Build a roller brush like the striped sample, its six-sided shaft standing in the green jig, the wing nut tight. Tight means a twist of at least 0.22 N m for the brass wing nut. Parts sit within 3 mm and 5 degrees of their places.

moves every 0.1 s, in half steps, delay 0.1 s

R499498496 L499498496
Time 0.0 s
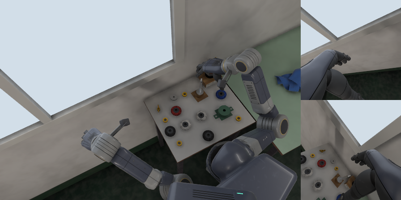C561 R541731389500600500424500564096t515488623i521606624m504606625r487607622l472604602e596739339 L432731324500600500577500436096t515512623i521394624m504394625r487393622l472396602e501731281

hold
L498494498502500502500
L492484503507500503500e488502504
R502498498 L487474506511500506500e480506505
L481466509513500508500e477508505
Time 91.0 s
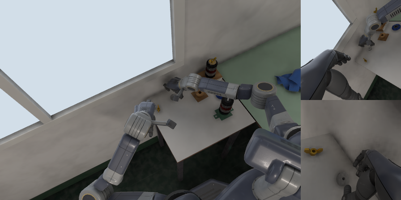C561 R502806418500600500423499564032t516514608i515580609m506544574r490540566l479539559e595741374 L480731347500600500493500400096t515512623i521394624m504394625r487393622l472396602e434725275

hold
R502502498
R502524498502500502500
R502548498503500504500
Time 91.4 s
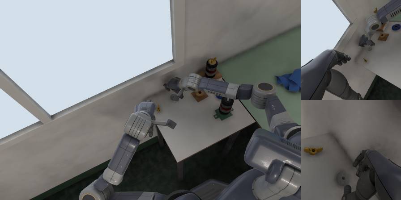C561 R503807419499600501423499564032t516514608i515580609m506544574r490540566l479539559e596743373 L480731347500600500493500400096t515512623i521394624m504394625r487393622l472396602e434725275

R502546498
R502530498
R502514500
R502504498
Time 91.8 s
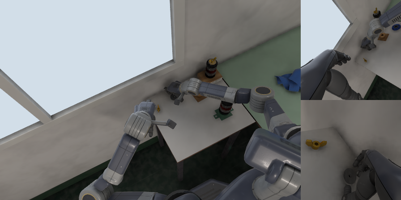C561 R503816418498600501423498564032t516514608i515580609m506544574r490540566l479539559e594747371 L480731347500600500493500400096t515512623i521394624m504394625r487393622l472396602e434725275

hold
hold
R502500500t501504498i501496498
R502504500t501505498i501495498
R502504498
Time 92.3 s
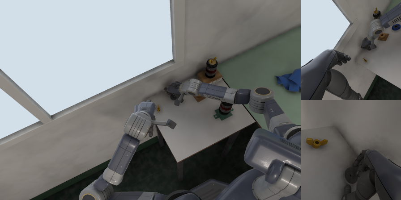C561 R503816418498600501423498564029t516517607i516577608m506544574r490540566l479539559e594747371 L480731347500600500493500400096t515512623i521394624m504394625r487393622l472396602e434725275

R502502498t500505500i500495500
Ri500495500
Ri501495500
Rt500498500i500499500
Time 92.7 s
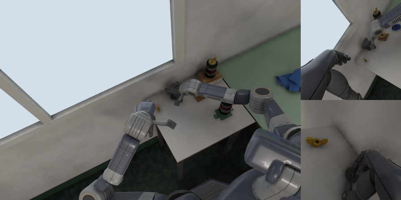C561 R503817418498600501423498564022t516521606i517572608m506544574r490540566l479539559e594747371 L480731347500600500493500400096t515512623i521394624m504394625r487393622l472396602e434725275

Rt500501500i500497499m500500499l500500499
Rt501504499i501495498m500500497r500500497l500500497
Rt501507499i501493498l501500497
Rm500500497r500500497
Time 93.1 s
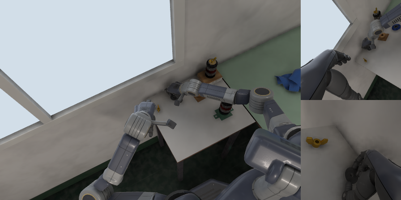C561 R503817418498600501423498564020t517521606i517570607m506544572r490540563l479539557e594747371 L480731347500600500493500400096t515512623i521394624m504394625r487393622l472396602e434725275

Rt500508498i501492497m500500497r500500497l501501498
Ri501491497m500500497l501501498
R500496498500500498500m500500497r500500497l500500498
R500492498497500496500m500500497r500500497l500500498
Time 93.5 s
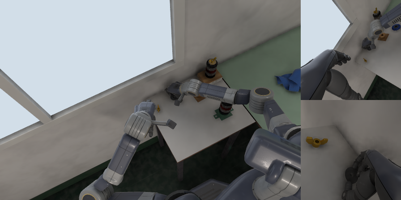C561 R503816418499600501423498564020t517522606i517570608m506544568r491540560l479540554e594747371 L480731347500600500493500400096t515512623i521394624m504394625r487393622l472396602e434725275

R500486498
R502480498m500500497r499501498l500501498e499486508
R504472497
R506458497
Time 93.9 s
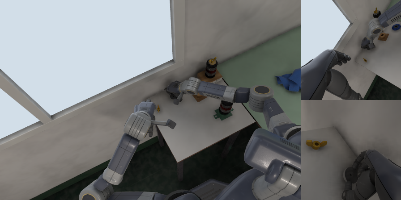C561 R503814418500600500423500564020t517522606i517570608m506544565r490541558l479541552e594745372 L480731347500600500493500400096t515512623i521394624m504394625r487393622l472396602e434725275

R519434493m500501498r500501499l500501499
R534414487
R550408481e561466514
R561414475r500501499e568464510
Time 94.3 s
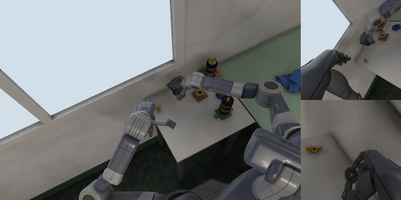C561 R509796416500600501423499564020t517522606i517570608m506545562r490542557l478542551e605738375 L480731347500600500493500400096t515512623i521394624m504394625r487393622l472396602e434725275

R568422470e573468504
R572426467
R578430469
R582436466
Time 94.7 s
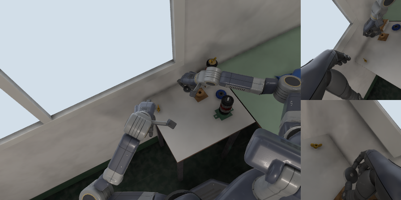C561 R525780409499600501423499564020t517522606i517570608m506545562r490542556l478542551e622733374 L480731347500600500493500400096t515512623i521394624m504394625r487393622l472396602e434725275

R586444463
R590448463e579476471
R592454463
R594460462
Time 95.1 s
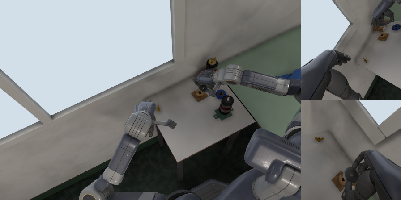C561 R544769401500600501423499564020t517522606i517570608m506545562r490542556l478542551e640729366 L480731347500600500493500400096t515512623i521394624m504394625r487393622l472396602e434725275

R595466460
R595474460e573492435
R582484466
R563490473
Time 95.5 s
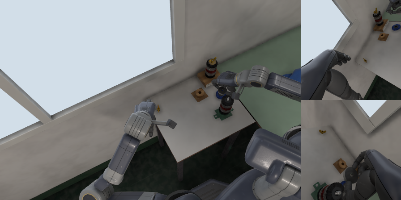C561 R562763394500600501423499564020t517522606i517570608m506545562r490542556l478542551e654728355 L480731347500600500493500400096t515512623i521394624m504394625r487393622l472396602e434725275

R534496485
hold
hold
hold
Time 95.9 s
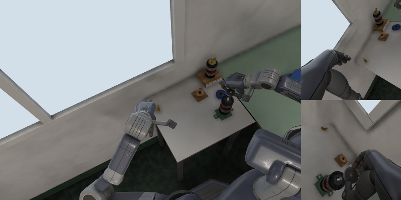C561 R568763391500600500423500564020t517522606i517570608m506545562r490542556l478542551e660729347 L480731347500600500493500400096t515512623i521394624m504394625r487393622l472396602e434725275

R499524496
R499550496
R502548498
R502534498e499514492
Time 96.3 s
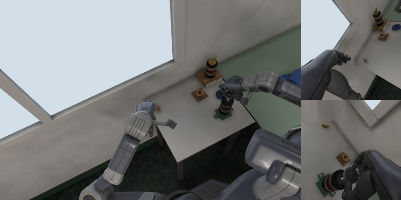C561 R568771391500600500423500564020t517522606i517570608m506545562r490542556l478542551e659734345 L480731347500600500493500400096t515512623i521394624m504394625r487393622l472396602e434725275

R500524498e498504498
R500516498e498506498
R499516496
R500516498
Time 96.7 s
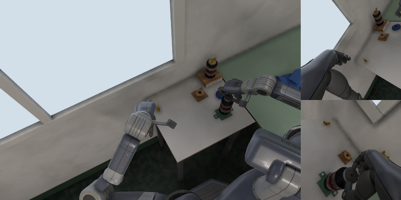C561 R567776391500600500423500564020t517522606i517570608m506545562r490542556l478542551e660735344 L480731347500600500493500400096t515512623i521394624m504394625r487393622l472396602e434725275

R500516498
R502514498
R502508498
hold
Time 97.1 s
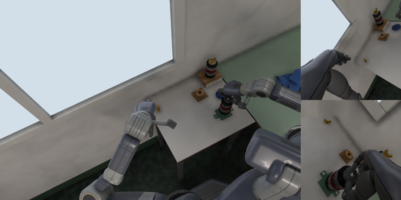C561 R568779391500600500423500564020t517522606i517570608m506545562r490542556l478542551e659737343 L480731347500600500493500400096t515512623i521394624m504394625r487393622l472396602e434725275

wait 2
Rt499507499i501492499r500501500
Rt501501507i499500509m500500502
Rt500490516i497518517m500499505r500499502l500500501
Rt499477516i498528514m500498508r500499504l500500503
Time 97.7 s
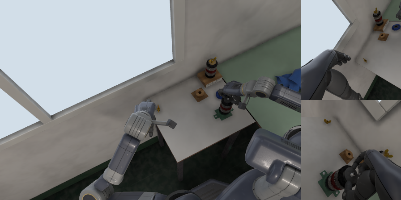C561 R567779391500600500423500564020t517522609i516570611m506545563r490543556l478542551e659737343 L480731347500600500493500400096t515512623i521394624m504394625r487393622l472396602e434725275

Rt498470509i498532507m500499508r500499506l501498506
Rt499474502i501519500m500500506r500499504l501498506
Ri501507499m500501504r500500502
Rt500495499i501504499r500500502l500499503
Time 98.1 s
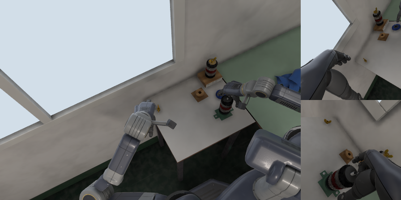C561 R567779391500600500423500564067t515491624i514603625m506543573r490541562l479540558e659737343 L480731347500600500493500400096t515512623i521394624m504394625r487393622l472396602e434725275

hold
R500494498t500507501i500496501r500499503
R491472505t500512501i500489501
R479448511500496500500t500513501i500488501
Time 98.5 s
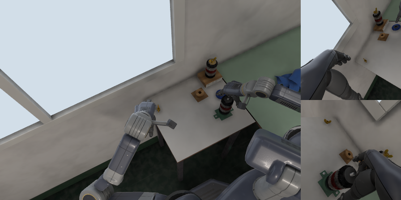C561 R567778391500600500423500564064t515493624i515601625m506544574r490541565l479539560e659736345 L480731347500600500493500400096t515512623i521394624m504394625r487393622l472396602e434725275

R452440515500490500500t500511500i500488500
R421444515500486500500t500511500i500488500e441458581
R403458512500484500500t500511500i500488500e427462583
R394472509500484500500t500511500i500488500e414472577
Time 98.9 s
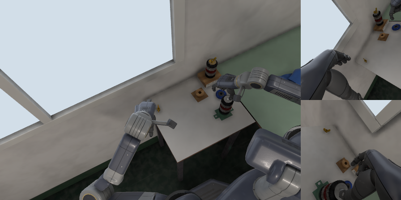C561 R554766395500600500418500558040t515508625i515584625m506544574r490540566l479539560e648728361 L480731347500600500493500400096t515512623i521394624m504394625r487393622l472396602e434725275

R392484507500484500500t500510500i500488500
R394494505502484500500t500509500i500495500
R393506503502484502500t500499500
R393514503500484502500t500502499i500493499m500500499l500500499e404502534
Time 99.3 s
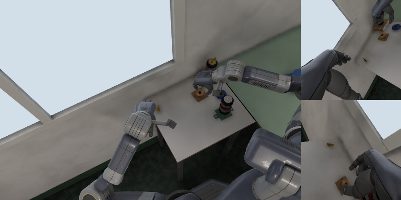C561 R533763397501600500412501548024t515520625i515573625m506544574r490540566l479539560e632726371 L480731347500600500493500400096t515512623i521394624m504394625r487393622l472396602e434725275

R395524503500484502500t500502500i500497500m500499500l501500500e405500526
R399532502502484502500t500505499i500497499
R403542502502484502500t500510498i501493498m500500498r500500498l500501498
R407552501502484500500t500501500i500501500m500501500r500500501l499500500
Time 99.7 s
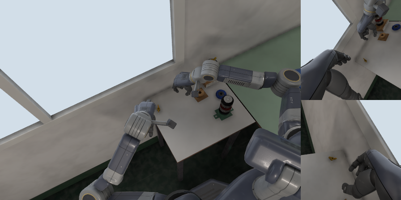C561 R507769399500600500407500536018t515523624i515569625m506543574r490540566l479539560e606727378 L480731347500600500493500400096t515512623i521394624m504394625r487393622l472396602e434725275

R415564500500484500500r500500501l500500501
R425574501500484502500e421528487
R437586501502484502500
R450592501502484502500
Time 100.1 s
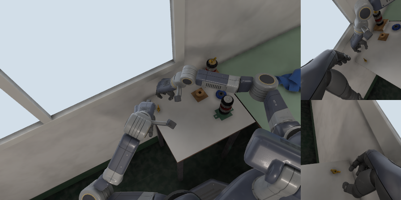C561 R488784399501600499403501524019t515523624i515570625m506544574r490540566l479539560e587733376 L480731347500600500493500400096t515512623i521394624m504394625r487393622l472396602e434725275

R466584501500486502500
R482570503500488502500
R494540501
hold
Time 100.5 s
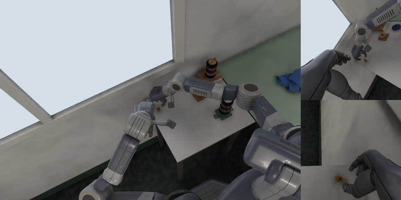C561 R481800400501600499401501514019t515523624i515570625m506544574r490540566l479539560e579740371 L480731347500600500493500400096t515512623i521394624m504394625r487393622l472396602e434725275

R504500499
hold
hold
R502498500
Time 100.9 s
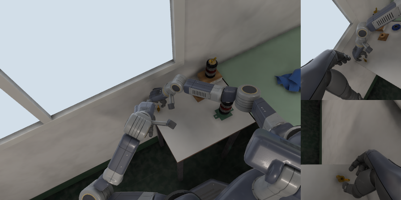C561 R481802400500600500401500514019t515523624i515570625m506544574r490540566l479539560e579741371 L480731347500600500493500400096t515512623i521394624m504394625r487393622l472396602e434725275

R502512500t500505500i500497500
R502538498
R502548498t500505500i500496500e486516488
R502538498t500504500i500497500
